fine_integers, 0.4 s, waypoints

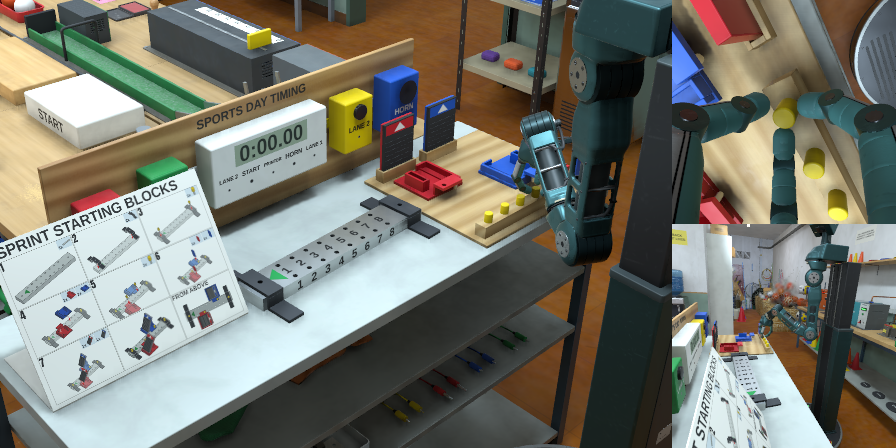R 345 -200 66, 14 -22 -96, -52 82 -26, 25, tips 0 -21 152, 18 10 152, -17 10 152. Base. Camera -809 1355 1132, 65 -54 -53, -64 -77 0
34456,-19969,6558,-8459,29233,-3946,2479,0,-2128,15205,1794,1035,15197,-1741,1005,15208,0,0,0

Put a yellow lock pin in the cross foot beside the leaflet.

34461,-19970,5966,-8466,29202,-3961,86,0,-1333,14945,909,542,14799,-809,464,14812,-1,0,-1
